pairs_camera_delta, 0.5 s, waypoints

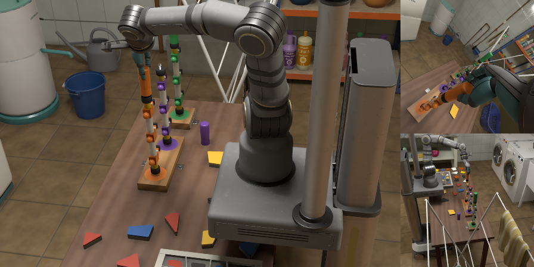R -147 -159 1436, 5 81 58, 3 -59 81, 21, tips 12 23 104, 20 57 105, 4 56 105. Base. Camera 1069, -4 -81 -58

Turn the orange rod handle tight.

position x=+0 y=-1 z=+0 rotation rx=+2.2 ry=+35.9 rz=+26.5 grip=-15 thumb thumb_x=+2 thumb_y=+30 thumb_z=-13 index index_x=-2 index_y=-15 index_z=-5 middle middle_x=+1 middle_y=-14 middle_z=-6 | base forward=+0 left=+0 turn_left=+0.0
